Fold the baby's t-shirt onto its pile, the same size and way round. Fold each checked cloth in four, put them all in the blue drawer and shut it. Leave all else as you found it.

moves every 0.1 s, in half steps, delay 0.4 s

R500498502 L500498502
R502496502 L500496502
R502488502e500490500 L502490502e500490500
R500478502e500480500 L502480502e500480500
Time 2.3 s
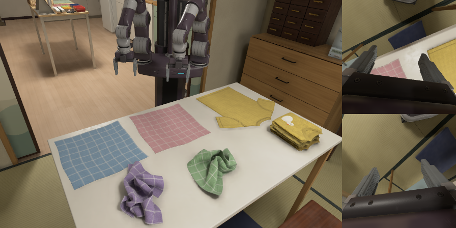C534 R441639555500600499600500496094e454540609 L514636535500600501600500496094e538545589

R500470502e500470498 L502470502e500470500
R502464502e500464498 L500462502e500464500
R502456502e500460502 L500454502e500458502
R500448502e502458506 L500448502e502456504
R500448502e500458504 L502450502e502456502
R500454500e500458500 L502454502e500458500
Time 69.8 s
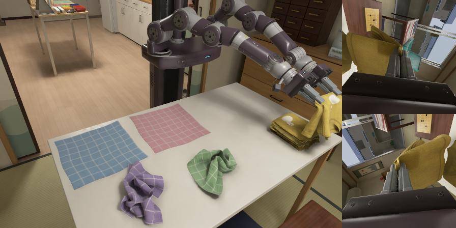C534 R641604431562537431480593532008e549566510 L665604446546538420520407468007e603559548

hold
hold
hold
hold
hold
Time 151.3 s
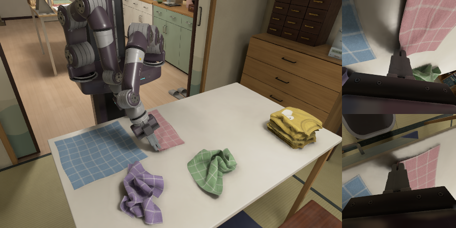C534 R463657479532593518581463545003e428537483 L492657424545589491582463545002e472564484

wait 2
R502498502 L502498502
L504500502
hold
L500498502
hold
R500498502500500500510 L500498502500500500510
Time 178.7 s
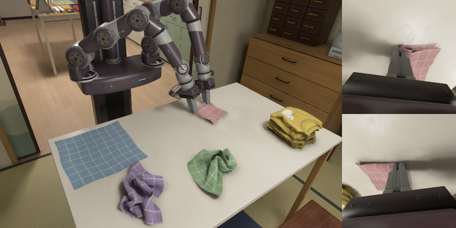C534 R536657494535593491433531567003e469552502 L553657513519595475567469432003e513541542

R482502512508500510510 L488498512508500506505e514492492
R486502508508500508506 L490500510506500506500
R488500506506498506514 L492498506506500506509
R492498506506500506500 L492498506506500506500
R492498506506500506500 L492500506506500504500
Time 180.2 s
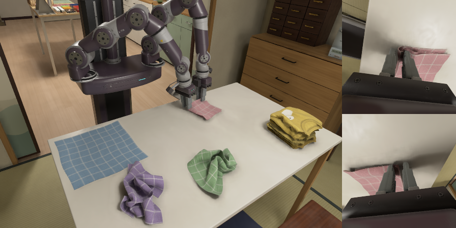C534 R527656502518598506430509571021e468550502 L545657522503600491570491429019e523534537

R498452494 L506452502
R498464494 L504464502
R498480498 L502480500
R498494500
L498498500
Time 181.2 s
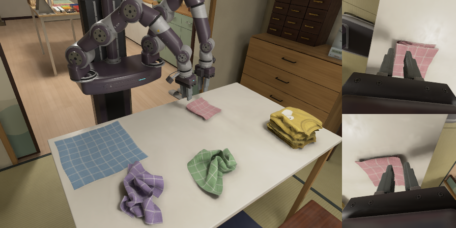C534 R526643500515598510430504571025e463543500 L546643523500600495570496429025e515525541

R496498500 L496498500
R496498500
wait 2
R494496500500502500500 L498496496500498500500
R490494498500504500503 L496494492500496502500
R486492496500508502500 L494490488498492502500
R480490494500514502500 L494486482498490502503
R474486492500518502500 L496482474496488504500
R472482490498522502500 L496480470496484504500
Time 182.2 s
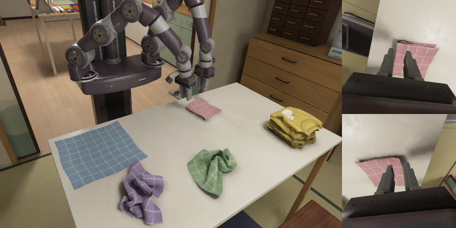C534 R525643500515598509430504572025e462543500 L546643523500600495571496429025e515525541

R468482488498524502500 L494480466496482504500
R464482488500526504503 L492478460494480506500
R462480488500528504500 L492476458494478506500
R462478488500532504500 L494474454494476504503
R460480488500532504500 L492476452494476504500
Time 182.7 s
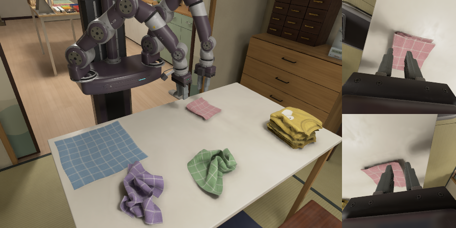C534 R520640498515599507441503581028e458538500 L545639517498600493578497437028e513524540

R460482488500532504500 L490476452494476504500
R460482488500534506500 L492478452492476504500
R462482490500534506503 L491480450492474504500
R466486492500532504500 L491482450494474504500
R468488492500530504500 L490484452494476502503
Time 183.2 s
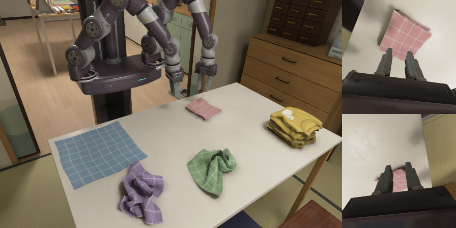C534 R510635495513599503466501594031e451532500 L543633505495599488589499455031e510523537

R472490492500530504500 L490488454494478500500
R476494496500528502500 L490492456496478500500
R478498498500528504500 L488496456496478502500
R482498498500528504503 L484498456496480500500
R482500500500530504500 L482500452498478500500
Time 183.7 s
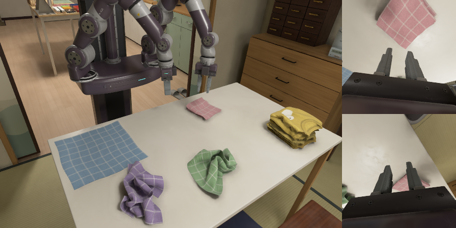C534 R501631492510600500496500600034e444527500 L541629491496598481598500478034e507523534

R482502502500532502500 L481500448498476500503
R482504500500532502500 L479500444496476500500
R482504500500534504500 L475500444496474500500
R484504500502534504500 L475500442498472500500
R486506502502534502503 L475500442498474500500
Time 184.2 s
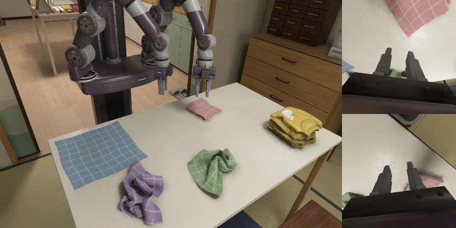C534 R496630491507600498524500597037e442525500 L538628479500598479600500499034e505524528

R486506502502534502500 L475500442496474500500
R484506502502532502500 L473502442496474500500
R486506502502530502500 L475502446498476500500
R488506502500530502500 L477502450498478500503
R488504502500526502500 L478502456498480500500
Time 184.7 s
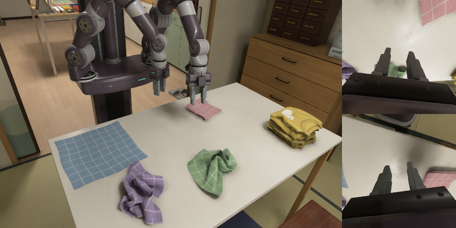C534 R492632491503600498554500584038e442525500 L532629463506598479597500524037e502527520

R490504502502522502500 L480500460498482500500
R492504502502520502500 L482500466498486500500
R494502502502516502500 L484500474498488500500
R494502502500510500500 L488500482498492500500
R496500502500506500500 L494500488498494500500
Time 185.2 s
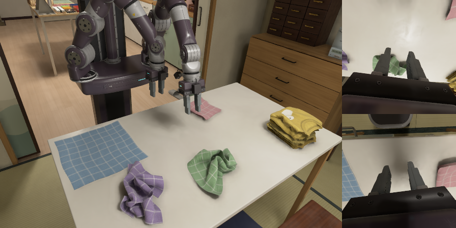C534 R489634492501600499576500565040e442525500 L526630449511597479589500545037e499532511

L496498496
hold
hold
hold
L498498500
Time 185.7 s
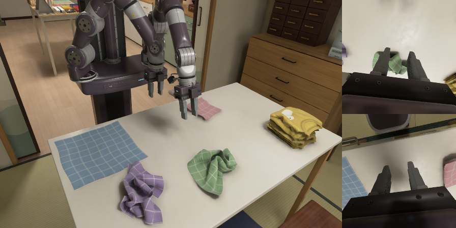C534 R487635492500600500584500555040e442526499 L522630442513597480584500554040e497534507

hold
B500494500
B500484500
B500473500
B500462499
B499453499
B499446499
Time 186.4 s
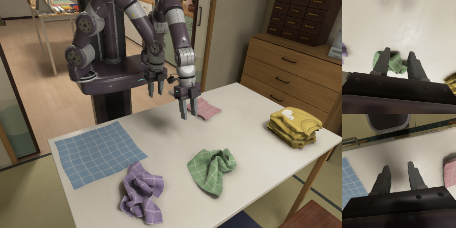C534 R487635492499600500584501554040e441526499 L522630442513597479584500554040e496534506

B500441499
L500498502 B500436499
R498500500 B499434499
B499435498
B499437498
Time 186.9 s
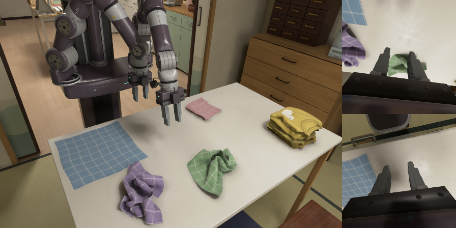C534 R468635480499600500584500554040e423526487 L503630429513597479584500554040e477534494

B500442499
B500448499
B500456499
B500465500
B500475500
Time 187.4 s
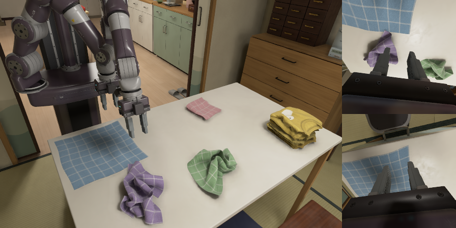C534 R437635460500600500584500554040e393526468 L472630410513597479584500554040e447534475

B500486500
hold
hold
hold
hold
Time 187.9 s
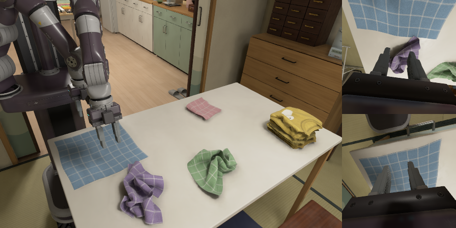C534 R417635448500600500584500554040e373526456 L452630397513597479585500553040e428534463

hold
hold
hold
hold
R500504502 L498504502502500500500
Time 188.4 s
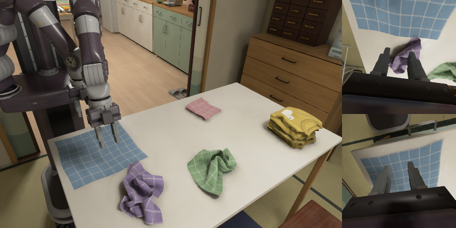C534 R418635448499600500584500554040e373526456 L453630397513597479585500553040e428534463

R498510500 L498512500504500502500
R500518500 L500522500506500504500
R500526500 L500532500508498506500
R500534500500498500500 L500540498508498506500
R502538500 L500546500510498506500
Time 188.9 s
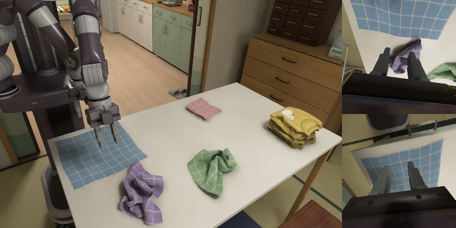C534 R418636448499600500584500554040e373526456 L452631397513597480585500553040e428535462

R502538500500498498500 L500548500510498506500
R500540500 L500548498510498508500
R500540500 L500546498510500508500
R502536500 L500542500510500506500
R500530500 L500536500508498504500
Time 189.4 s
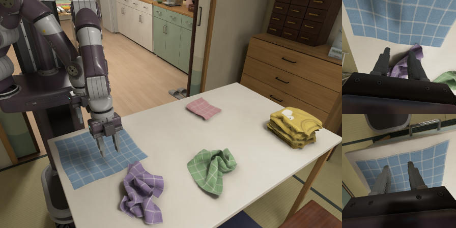C534 R419645447499600500584501555040e380531454 L453642397507599489584500555040e431544454

R498524500 L498530500504498502500
R498520500 L498524502502500502500
R500516500 L498518502
R498514502500498500500 L498516500502500500500
R498512502 L498514500
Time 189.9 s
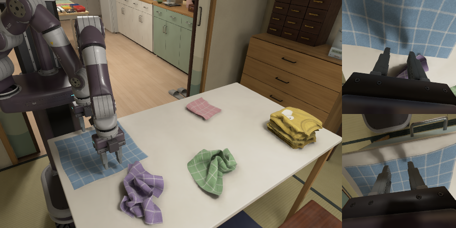C534 R419654447500600500584500555040e386536453 L453653396502600498583500556040e434553449

R498508500 L498510502
R498504500 L498506502500500502500
hold
R498504500
hold
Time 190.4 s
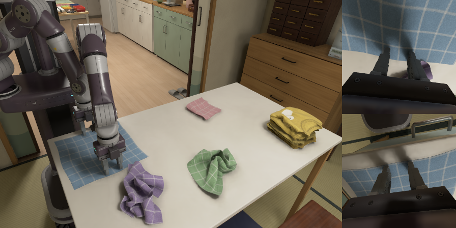C534 R419659447500600500583500556040e389540453 L453659396501600500583500556040e435557446

hold
R498504500498500500494 L500504502500500500493
hold
hold
hold
R498504500500500502493 L498502502500500500494
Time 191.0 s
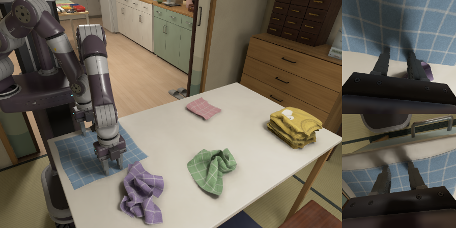C534 R419659447500600500583500556040e389540453 L453659396500600500583500556040e435558446

hold
hold
hold
R496504500500500500494 L498504502500500500493
hold
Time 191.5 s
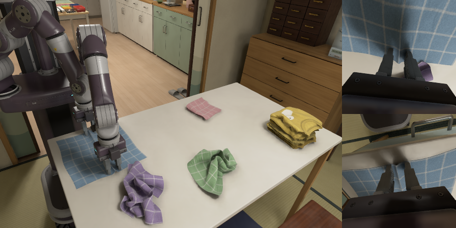C534 R419659447500600500583500556027e389540453 L453659396500600500583500556027e435558446

hold
hold
R496504502500500500494 L498502502502500500494
hold
L498504500500500500500
hold
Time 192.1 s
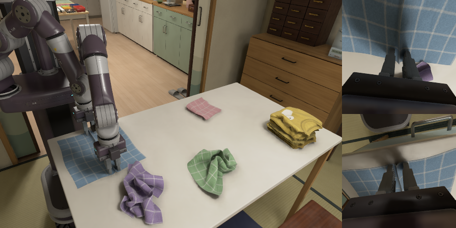C534 R419659447500600500583500556021e389540453 L453659396500600499583500555021e435558446

R496504500500500502494 L498502502500500500495
hold
hold
hold
R498504500500500500497 L498504502500500500497
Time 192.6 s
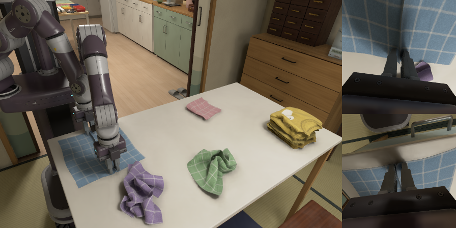C534 R419659447501600500583499556008e389540453 L453659396500600500583500555009e435558446

hold
R498504502500500500504
hold
R498504500500500500495 L498502502500500500495
hold
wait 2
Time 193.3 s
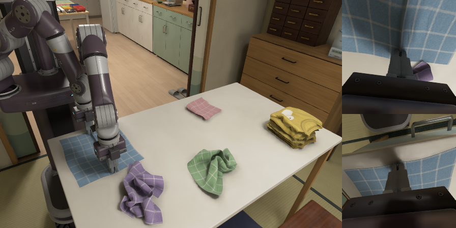C534 R419659447500600500583500556003e389540453 L453659396500600500583500555004e435558446

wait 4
R498496502 L500496502
R500488502 L500486502498500498500
R502472504 L502470504494500496500
R504456506 L504454506492500496500
R506444508 L506444508492500494500
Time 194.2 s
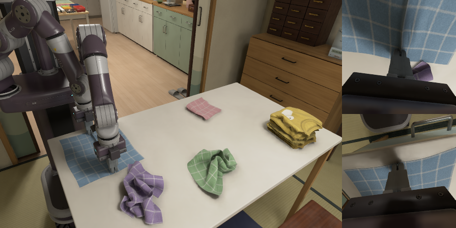C534 R419659447500600500583499556003e388540453 L453659396500600500583500555002e435558446

R508438508 L508438508492500494500
R510434508 L508434506490500492500
R510432508 L508432506490500492500
R508434508 L508432508490500492500
R508438506 L508434508490500494500
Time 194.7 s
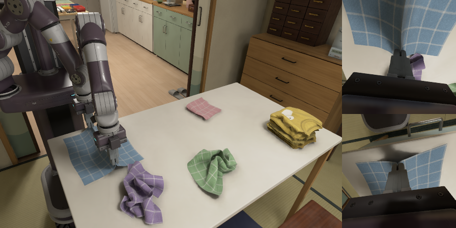C534 R421649448501600500583499556003e384534454 L455649397504600493583500555002e434550451

R508444506 L508444506492500494500
R506454506 L506452506494500494500
R504466504 L504466504494500496500
R502478504 L502478502
R500490502 L500488500
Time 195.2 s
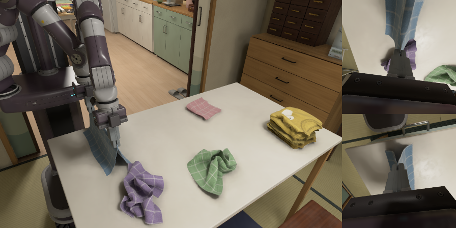C534 R424631450501600500583499556003e374526457 L457631399511598483583500555002e431537461

hold
hold
R498498502
L498498502
hold
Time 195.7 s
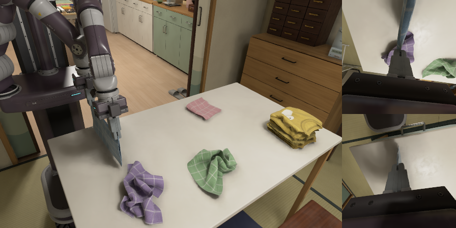C534 R425625451500600500583500556003e371524458 L458624400513597480583500555002e430532466

hold
hold
hold
hold
hold
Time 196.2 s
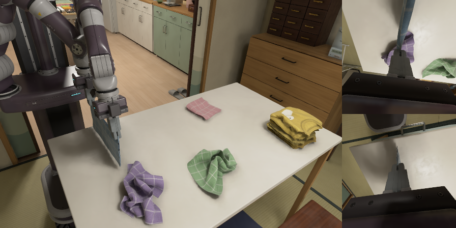C534 R425624451500600500583500556003e371524458 L458624400513597480583500555002e430532466

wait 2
R496502500 L496500500498500498500
R492504498 L494504498
R488508496500500498500 L490508494500500496500
R486510492502500496500 L486510492502500496500
R484514490504500496500 L484514490502500494500
R482518490504500496500 L482516490502500494500
R482518490502500496500 L480518488502500494500
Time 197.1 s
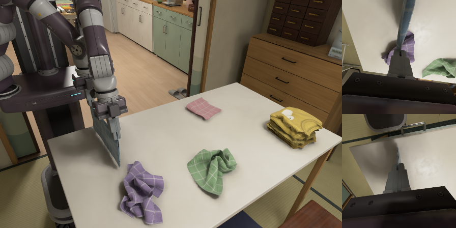C534 R424625450500600500583499556003e371524458 L458625400514597479583500555002e429532466

R480518490502500494500 L478518488502500494500
R476520488504502494500 L478520488502500494500
R474524486504502494500 L476524486502500492500
R472528484506500492500 L472528482504500490500
R470530482506500490500 L468532480504500490500
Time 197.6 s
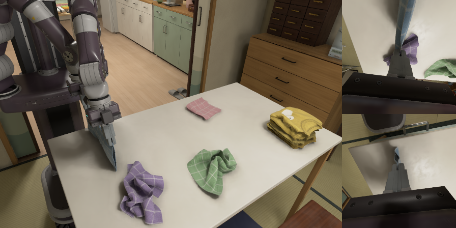C534 R420630448504600503583495556003e369524456 L454630397519597482583495555002e427535462

R468532482506500490500 L466534480504500490500
R468534482506500490500 L466534480504502490500
R468532482506500492500 L468530480504502490500
R470528482506500492500 L470528482504500490500
R470528482506500490500 L472528482504500492500
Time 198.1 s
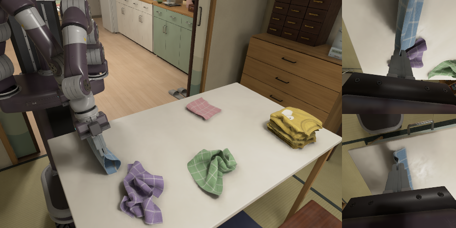C534 R413637443511599508582486555003e368524451 L447637392526595485582486555002e422541455

R472528482504500490500 L472528482504500492500
R472526484504500490500e494520470 L470526484504500490500
R472526484506498490500e490522470 L470526484504502490500e484524488
R472526482506498492500 L472526482504502490500
R474524484504500492500 L472526482504500490500
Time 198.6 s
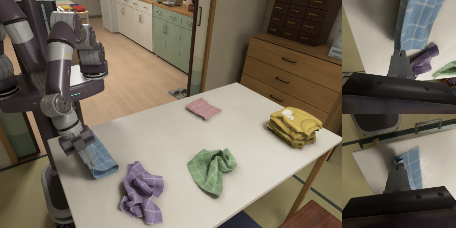C534 R405646438520597513581476553003e367528444 L439646387534593490581476554002e415550447

R476520486504500492500 L476522486504500492500
R480516490504500494500 L480516490502500494500
R486512492502500496500 L486512492502500496500
R492508496 L492508496502502496500
R496502500 L496504500
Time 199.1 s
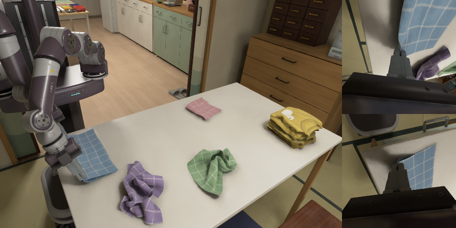C534 R397654432528594518579467552003e364534436 L431654381543590494578467552002e408561440

R498500502500500500500
hold
hold
hold
hold
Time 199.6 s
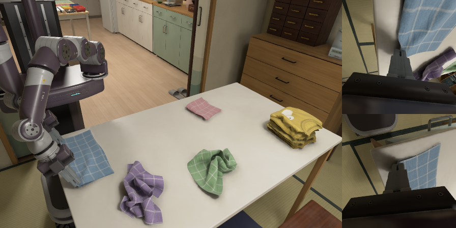C534 R394657430531593520577463551003e361537433 L427657379546589495577462551002e405567438

R502498504 L502498502
L504498504
hold
hold
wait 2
R500498502500500500510 L498498500500498502510
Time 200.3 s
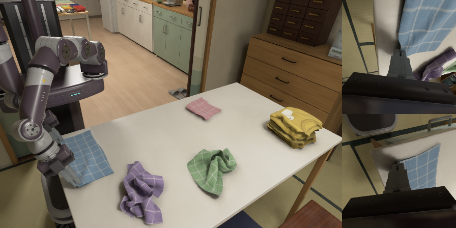C534 R394657430531593520577463551003e361537433 L428657379546589495577463551002e405566438

R496498500498500502514 L496496498498498502514
R494496498498500504500 L496496498496500502500
R492494496496500504500 L492496496496502504500
R488496494496500506500 L488494494496500506500
R486496492496500508504 L484492492496500508504
R482496488494500508500 L482494490494500510500
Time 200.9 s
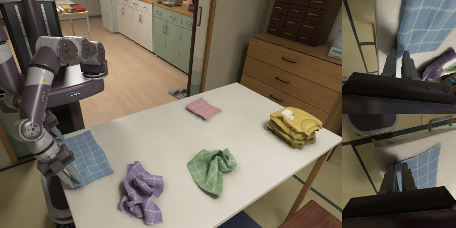C534 R393657430530593520578464552017e361537433 L427657379545589495577464552016e405567438

R480494488492500510500 L480492488492500510500
R482492490492500512500 L482490490492500512500
R486488494492500514504 L486488492492500512504
R490478498490500516500 L494478496490500514500
R496470500488500516500 L496468500488500516500
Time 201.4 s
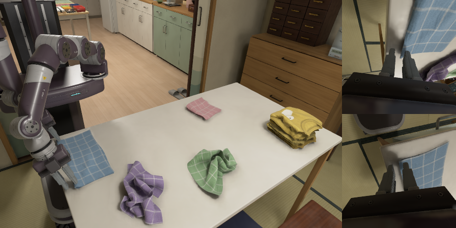C534 R389656427524596516580471553021e361535433 L423656376539592491580472553020e405565439

R500464502490500516500 L498462502490500516500
R498464502492498514503 L500460502492500514503
R496470498492496510500 L504464506494502510500
R498474496494494506500 L506472510496506506500
R500478496496490504500 L510478516500512504500
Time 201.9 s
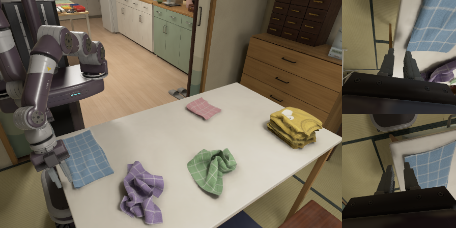C534 R387650425511599507583487555025e364528435 L420650374527595482582487555024e407559441

R500480494496486502503 L514480522500514504503
R500480492496482502500 L518480528502518504500
R502482490496478502500e486496510 L520480534502524504500
R502484486496474500500e486498508 L522482538504526504500
R502484486496470500503 L522484542504528504503
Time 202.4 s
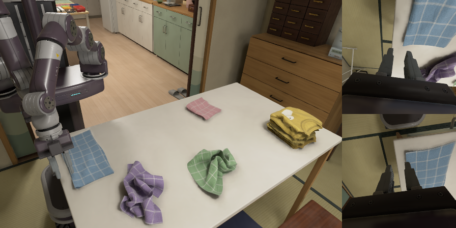C534 R387643424504600502579496561031e361523441 L422643377518596477586495550030e411550446

R504484486496468500500 L522484542504532504500
R504486484498468498500 L524486544506532502500
R504488484498468498500 L524486544506532502500
R504490484496466498500 L520488542506534502500
R506492484496466498500 L518492542506534500500
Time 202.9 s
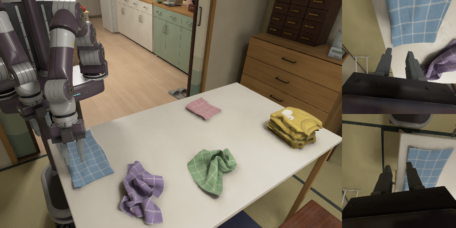C534 R387638420503600499560499580034e357521443 L428638388507597476597499525033e418540455

R508492486498468498503 L516494540506532500503
R508494486500470498500 L512494536506530500500
R508496486500472498500 L508496532506530500500
R510498486498472498500 L506498528504530498500
R514500488498472498500 L502502528504528498500
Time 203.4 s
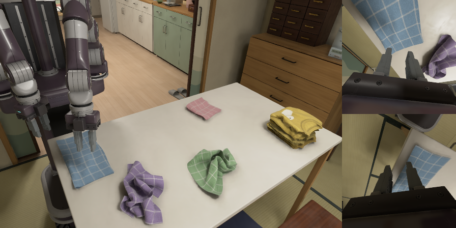C534 R389636416506600498535500594034e356521442 L434636398500598480600500497033e422536461

R518504488500470498500 L500504528504530498500
R522506488500468498500 L500506528504532498500
R524508488500468498500 L500508528504532500500
R526510488500468498503 L498508530504532500503
R530510488500466496500 L498510530502534498500
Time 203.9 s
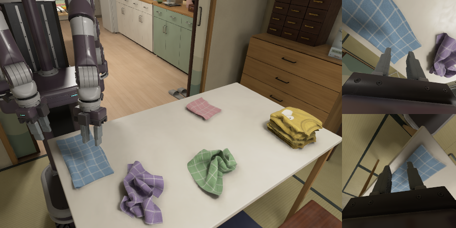C534 R392635412507600499507500600037e357522440 L435636406495599484595500469036e425533464

R530510488500466496500 L498510528502534498500
R530510490500468498500 L496510526502532498500
R528510490500472498500 L496512524502530498500
R526510490500474498500 L498510524502526498500
R524510492500476498500 L498510522502524498500
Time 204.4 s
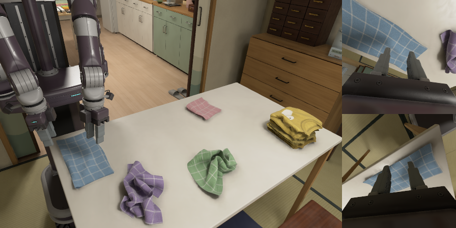C534 R399638408509600502476500597040e362526435 L435638413492599489580500440039e426532466

R522508494500480498500 L496508518502522498500
R518506496500484498500 L496506514502516498500
R512504498500488498500 L498504510500512498500
R506500498500492498500 L498502506500508500500
R502500500 L498500504
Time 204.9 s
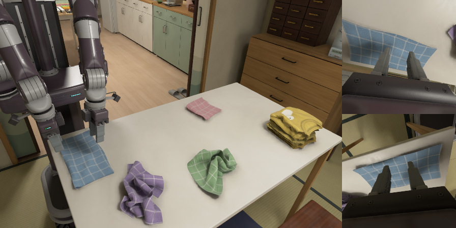C534 R407642405509599505450500587040e369531431 L435642419491599493561500420039e426533466

hold
hold
hold
hold
hold
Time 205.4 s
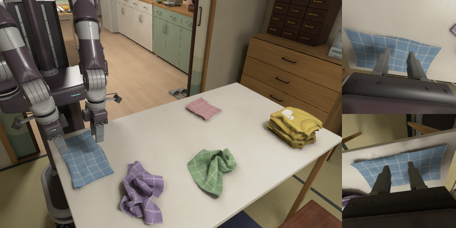C534 R409643404509599506445500583040e370532430 L435643421491599494555500417039e426533466

hold
L498498500
hold
L498498502
hold
R500498500498500500503 L498500502500500498503
R500506500 L498506500
R502514500500500502503 L496514500500500500503
R506524500 L494524500500500500500
R508534500500500500503 L492532500500500498503
